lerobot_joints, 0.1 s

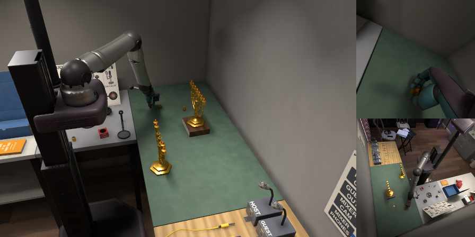R joints -46 86 8 71 -7 -13 -8, 412 494 41, 0 0 -100, 50 86 0, 11, tips 15 32 124, 24 57 125, 6 58 125, -9 40 58, -21 40 53. Torso joints 883. Base. Camera 205 -1036 1024, 20 79 -58, 97 -24 0
{"j1.pos": -46.3, "j2.pos": 85.6, "j3.pos": 7.8, "j4.pos": 70.6, "j5.pos": -7.0, "j6.pos": -12.5, "j7.pos": -8.2, "grip.pos": 12, "thumb_x.pos": 15.4, "thumb_y.pos": 31.7, "thumb_z.pos": 123.9, "index_x.pos": 24.2, "index_y.pos": 57.5, "index_z.pos": 125.0, "middle_x.pos": 6.2, "middle_y.pos": 58.4, "middle_z.pos": 124.8, "ring_x.pos": -9.4, "ring_y.pos": 40.2, "ring_z.pos": 58.1, "little_x.pos": -21.1, "little_y.pos": 39.9, "little_z.pos": 52.8, "t1.pos": 883.4, "forward.pos": 0.0, "left.pos": 0.0, "turn_left.pos": 0.0}

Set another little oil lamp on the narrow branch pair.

{"j1.pos": -46.4, "j2.pos": 84.0, "j3.pos": 7.8, "j4.pos": 71.9, "j5.pos": -6.7, "j6.pos": -12.2, "j7.pos": -8.1, "grip.pos": 0, "thumb_x.pos": 16.0, "thumb_y.pos": 43.2, "thumb_z.pos": 120.4, "index_x.pos": 23.0, "index_y.pos": 52.9, "index_z.pos": 123.3, "middle_x.pos": 5.9, "middle_y.pos": 52.8, "middle_z.pos": 122.1, "ring_x.pos": -9.9, "ring_y.pos": 41.1, "ring_z.pos": 57.0, "little_x.pos": -20.9, "little_y.pos": 40.3, "little_z.pos": 52.0, "t1.pos": 883.4, "forward.pos": 0.0, "left.pos": 0.0, "turn_left.pos": 0.0}
